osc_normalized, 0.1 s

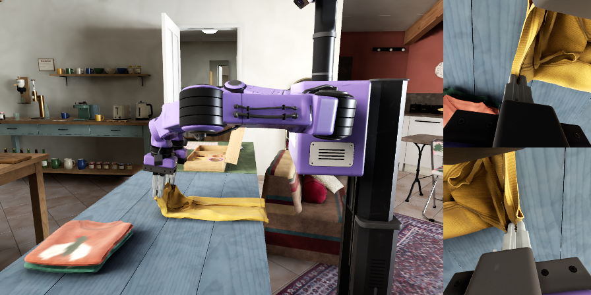R 563 -52 879, 12 1 -99, 99 7 12, 3. L 559 85 880, 12 0 -99, -99 -6 -12, 4. Base. Camera 223 940 1197, 15 -97 -19, -99 -15 0

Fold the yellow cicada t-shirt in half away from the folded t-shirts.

[-0.034, -0.003, 0.039, 0.003, -0.044, 0.000, 0.92, -0.042, -0.003, 0.043, 0.003, -0.043, -0.001, 0.91, 0.000, 0.000, 0.000]
